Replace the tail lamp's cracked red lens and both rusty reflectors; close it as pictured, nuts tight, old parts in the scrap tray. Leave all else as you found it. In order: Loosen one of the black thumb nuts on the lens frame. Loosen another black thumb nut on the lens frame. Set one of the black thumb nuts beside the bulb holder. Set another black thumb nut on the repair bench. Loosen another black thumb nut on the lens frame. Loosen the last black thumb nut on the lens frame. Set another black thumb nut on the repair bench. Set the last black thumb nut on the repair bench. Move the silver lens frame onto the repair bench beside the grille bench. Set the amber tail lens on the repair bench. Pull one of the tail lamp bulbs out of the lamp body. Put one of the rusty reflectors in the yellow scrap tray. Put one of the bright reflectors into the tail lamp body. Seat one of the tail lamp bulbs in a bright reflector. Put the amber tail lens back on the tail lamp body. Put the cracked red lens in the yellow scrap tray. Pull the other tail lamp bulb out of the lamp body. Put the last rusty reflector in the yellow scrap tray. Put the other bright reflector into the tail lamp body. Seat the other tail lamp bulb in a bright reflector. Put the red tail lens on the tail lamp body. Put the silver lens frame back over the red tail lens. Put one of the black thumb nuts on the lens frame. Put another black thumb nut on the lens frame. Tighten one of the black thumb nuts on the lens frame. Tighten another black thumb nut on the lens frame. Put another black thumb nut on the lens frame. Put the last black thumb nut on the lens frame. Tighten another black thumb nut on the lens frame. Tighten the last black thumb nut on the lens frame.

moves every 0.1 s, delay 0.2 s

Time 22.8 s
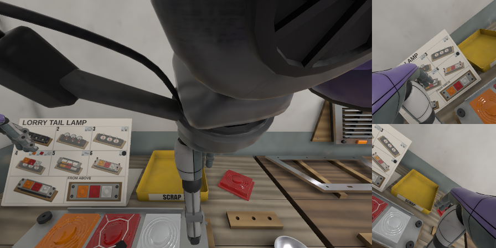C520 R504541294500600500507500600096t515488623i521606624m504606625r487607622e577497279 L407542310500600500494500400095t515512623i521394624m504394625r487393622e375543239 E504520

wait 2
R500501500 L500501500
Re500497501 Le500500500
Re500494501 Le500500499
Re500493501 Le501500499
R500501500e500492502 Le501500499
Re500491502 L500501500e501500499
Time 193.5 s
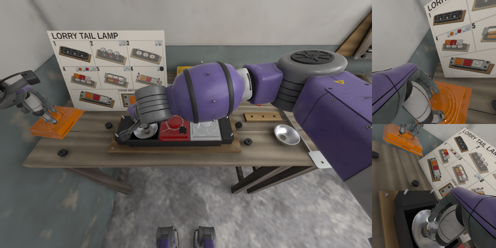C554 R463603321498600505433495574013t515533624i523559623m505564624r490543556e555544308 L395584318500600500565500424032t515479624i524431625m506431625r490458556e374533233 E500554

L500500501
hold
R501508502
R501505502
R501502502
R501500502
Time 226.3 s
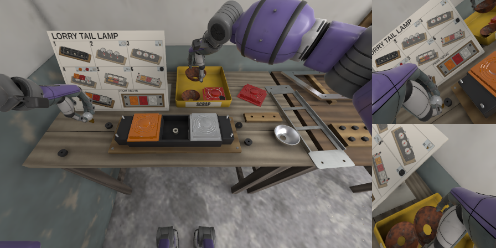C555 R511585378500600499457501590053t515501624i515594625m506545562r490542556e576533304 L423584318500600500497500400014t515467624i524437625m505437625r490457556e375533235 E500554

R512516535501506500500
R507525520t499516501i501485501r499501500
R503532508
R500534502
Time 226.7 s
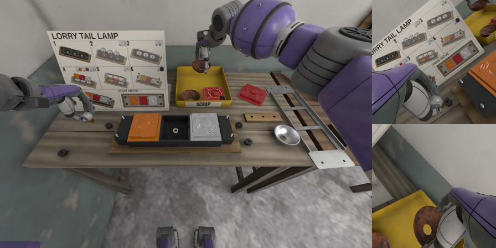C555 R518588395499600499466501594053t515501624i515594625m506545562r490542556e562536307 L423584318500600500497500400014t515467624i524437625m505437625r490457556e375533235 E500554

R500533501
R499529500
R500526500
R500517500
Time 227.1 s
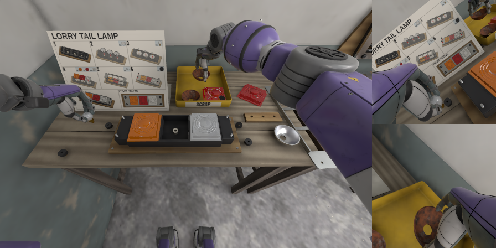C555 R519602397500600500467500594054t514501624i515594626m506545562r489543556e557544307 L423584318500600500497500400014t515467624i524437625m505437625r490457556e375533235 E500554

R500509500t502517500
R500508500
R500509500
hold
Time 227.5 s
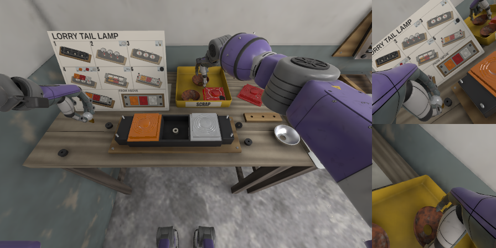C554 R519608398500600500467500594054t514500624i515594626m506545562r489543556e554547307 L423584318500600500497500400014t515467624i524437625m505437625r490457556e375533235 E500554

hold
hold
R501503500501501500500
R501499500501503500500t504517501
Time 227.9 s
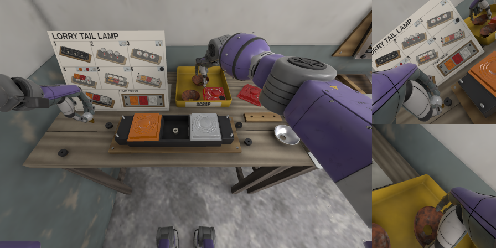C554 R519609398500600499467501594054t513501624i515593626m506545562r489543556e553547307 L423584318500600500497500400014t515467624i524437625m505437625r490457556e375533235 E500554

R500496501501505501500
R498495501502508501500
R496496501502512501500
R496499500501514500500
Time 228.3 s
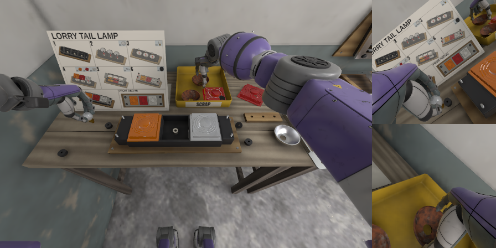C555 R519608397500600499471501596053t516501624i515594625m506545562r489543556e554546307 L423584318500600500497500400014t515467624i524437625m505437625r490457556e375533234 E500554

R495500500500515500500
R495500500500515500500
R497502500500511500500
R498505500500507500500
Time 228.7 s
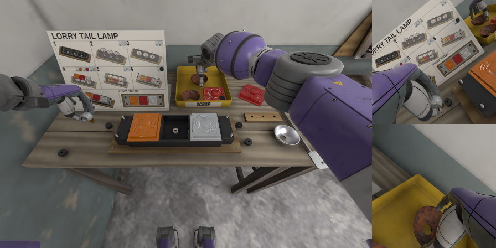C555 R517607397500600500490500600053t516501624i515594625m506545562r489543556e554545307 L423584318500600500497500400014t515467624i524437625m505437625r490457556e375533235 E500554

R499508500
R499508500 Lt504469486i497520492
R501506500t499517501i500485501
hold
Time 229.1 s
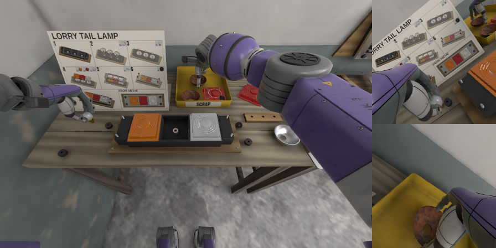C555 R516609397500600500502500600053t516501624i515594625m506545562r489543556e550546307 L423584318500600500497500400014t515467624i524437625m505437625r490457556e375533235 E500554

hold
hold
Rt501513500i501489501
Rt500504500i500496500
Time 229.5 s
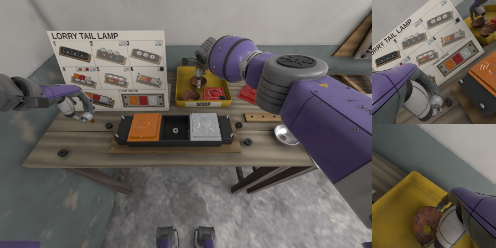C555 R516611397500600500502500600053t515501624i515594625m506545562r489543556e549546307 L423584318500600500497500400014t515467624i525438625m505437625r490457556e375533235 E500554

R500499500t500499500i500501500
Rt500498500
Rt500498500i500501500
Rt500498500i500502500
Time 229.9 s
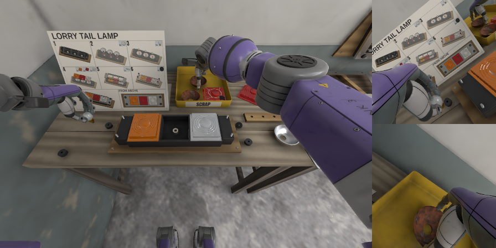C555 R516610397500600500502500600056t515499624i515596625m506545562r489543556e550546307 L423584318500600500497500400014t515467624i525438625m505437625r490457556e375533235 E500554

Rt500494500i500505500m500499502r500499501
Rt500490499i500509499m500499506r500499505
Rt500492499m500498507r501497507
Rm500499507r501498507
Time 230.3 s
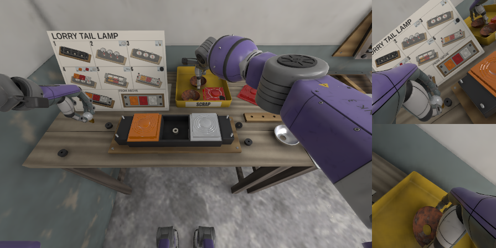C555 R516610397500600500502500600063t515494624i515600625m506544563r489543557e550546307 L423584318500600500497500400014t515467624i525438625m505437625r490457556e375533235 E500554

Rm500500506
Rr500500503
Rm500501503
hold
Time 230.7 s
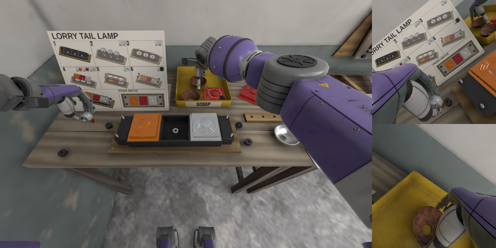C555 R516610397500600500502500600070t515488623i515604624m506543572r490540564e550546307 L423584318500600500497500400014t515467624i525438625m505437625r490457556e375533235 E500554

hold
R500499500
R500498500
R500497500
R500494500
